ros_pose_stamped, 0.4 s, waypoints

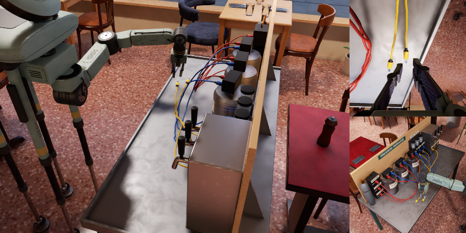R 551 501 82, -12 19 -97, -97 -24 8, 25. Base. Camera 978 -901 922, -24 75 -62, 95 30 0
pose: {position: {x: 0.5510, y: 0.5007, z: 0.0822}, orientation: {x: -0.779, y: 0.617, z: 0.109, w: 0.038}}
gripper: {position: 0.0247}
base: {forward: 0.0000, left: 0.0000, turn_left: 0.000}

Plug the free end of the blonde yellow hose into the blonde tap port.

pose: {position: {x: 0.5562, y: 0.4836, z: 0.0267}, orientation: {x: -0.767, y: 0.630, z: 0.112, w: 0.043}}
base: {forward: 0.0002, left: 0.0000, turn_left: 0.000}
